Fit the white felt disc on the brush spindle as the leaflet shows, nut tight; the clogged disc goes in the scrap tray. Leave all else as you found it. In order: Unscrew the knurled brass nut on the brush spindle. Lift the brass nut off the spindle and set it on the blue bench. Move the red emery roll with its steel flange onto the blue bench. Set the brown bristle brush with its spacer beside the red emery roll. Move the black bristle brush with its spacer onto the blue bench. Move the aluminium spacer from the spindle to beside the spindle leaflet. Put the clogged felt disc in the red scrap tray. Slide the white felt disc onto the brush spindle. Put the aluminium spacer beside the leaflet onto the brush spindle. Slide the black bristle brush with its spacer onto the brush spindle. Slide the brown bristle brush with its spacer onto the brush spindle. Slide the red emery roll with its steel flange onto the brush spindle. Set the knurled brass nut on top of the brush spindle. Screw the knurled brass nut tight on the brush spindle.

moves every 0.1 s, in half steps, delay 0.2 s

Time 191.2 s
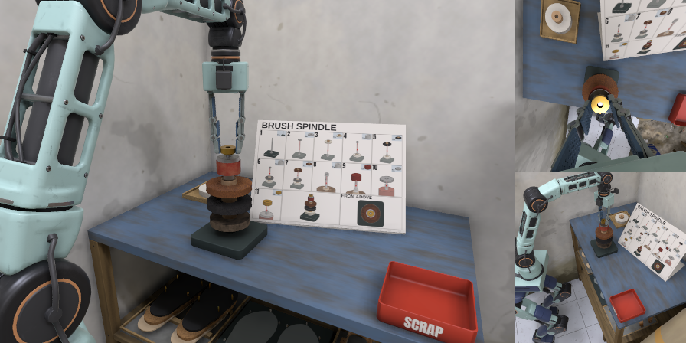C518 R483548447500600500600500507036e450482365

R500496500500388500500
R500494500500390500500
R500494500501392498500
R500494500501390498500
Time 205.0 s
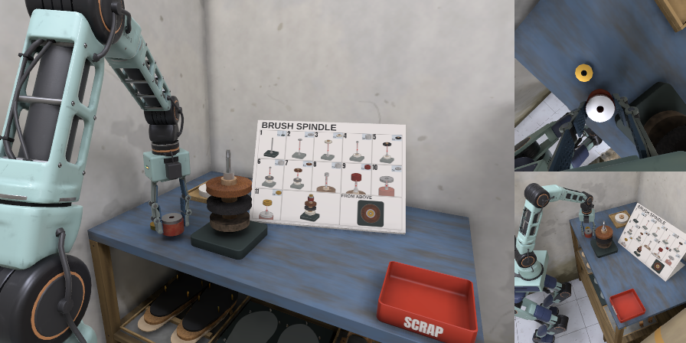C518 R446601448500600500581500558056e443485374

hold
hold
R500500500500498500517
hold
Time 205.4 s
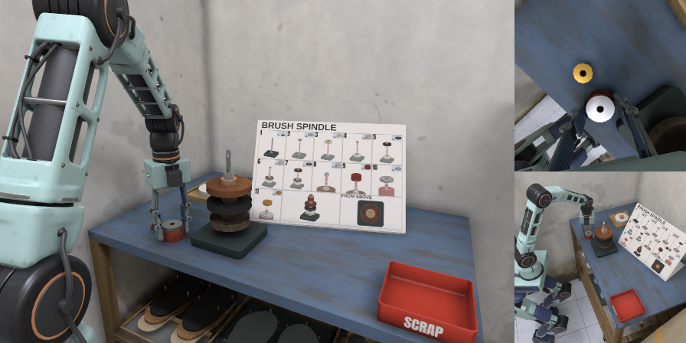C518 R446604448500600500581500558056e443486375

hold
hold
R500498500
R500486500
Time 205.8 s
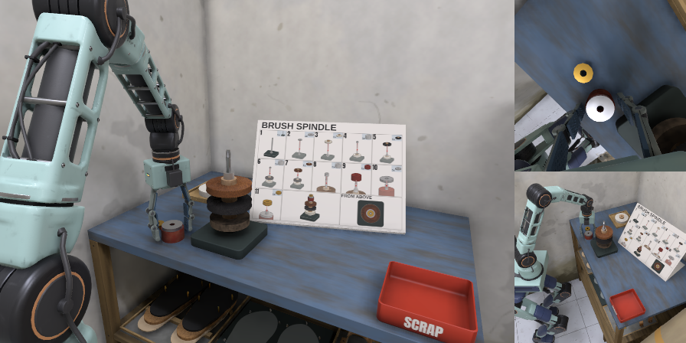C518 R445604448500600500581500559073e443486375

R501470498500502500500
R503444497500506500500
R504424498500512500500
R511418496500522500500
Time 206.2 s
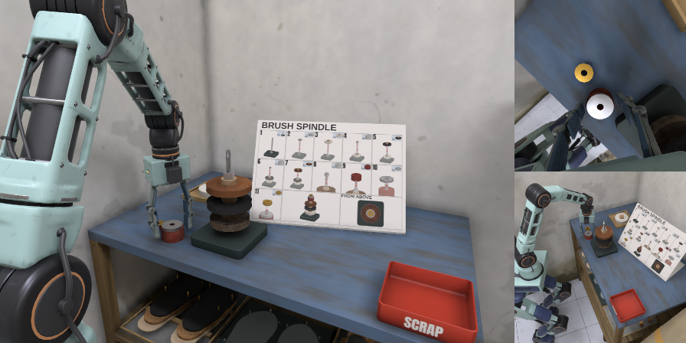C518 R446601448500600500581500559073e443485374

R515424495500532500500
R518426494500536500500
R516428493500536500482
R519430493500538500500
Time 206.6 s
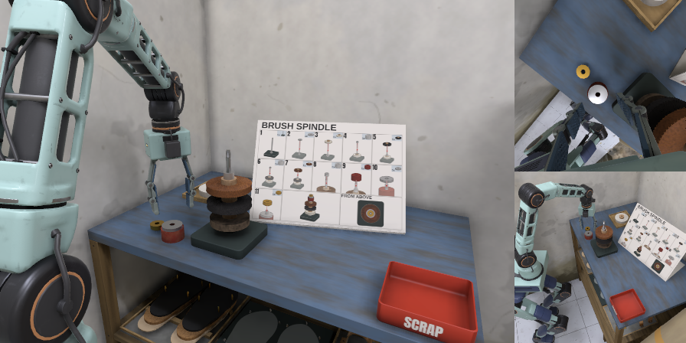C518 R448584448500600500589500545073e441481366

R522434493500538500500
R528442489499536502500
R534452487499536502500
R544462485500538500500
